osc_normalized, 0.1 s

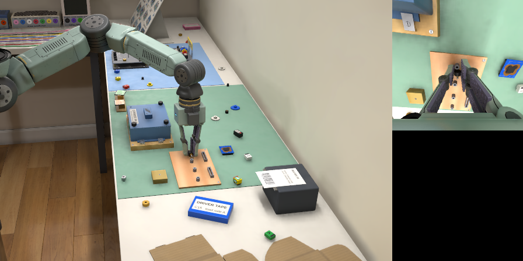R 790 -132 809, 0 -7 -100, 100 10 0, 14. Base. Camera 542 -1400 1578, 18 86 -48, 98 -19 2

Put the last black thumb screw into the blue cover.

[0.000, -0.001, 0.087, 0.000, 0.000, 0.000, 0.85, 0.000, 0.000, 0.000]
